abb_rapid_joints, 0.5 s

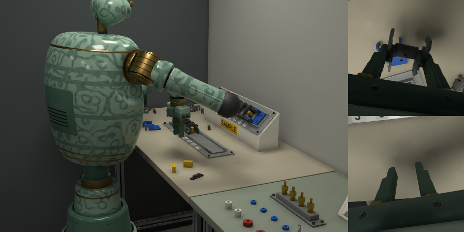R joints 60 50 -76 141 105 -121 -36, 289 -177 79, 1 0 -100, -27 -96 -1, 32. L joints 73 42 -78 114 112 -116 52, 416 174 95, -1 2 -100, 84 55 0, 57. Torso joints 355. Base. Camera -1149 -1551 727, 69 67 -28, 70 -72 0
T_ROB_R: MoveAbsJ [59.6,50.0,-75.9,141.2,105.0,-121.3,-36.2], vmax, fine, tool0;
T_ROB_R: g_MoveTo 31.8;
T_ROB_L: MoveAbsJ [73.5,42.4,-78.0,114.2,112.4,-116.0,51.5], vmax, fine, tool0;
T_ROB_L: g_MoveTo 57.3;
Set_torso [355.3];
Set_base [0.0,0.0,0.0];

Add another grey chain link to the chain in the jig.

T_ROB_R: MoveAbsJ [59.6,49.9,-75.9,141.0,105.2,-121.4,-36.4], vmax, fine, tool0;
T_ROB_L: MoveAbsJ [72.4,40.1,-78.1,118.1,112.5,-118.3,36.5], vmax, fine, tool0;
T_ROB_L: g_MoveTo 47.5;
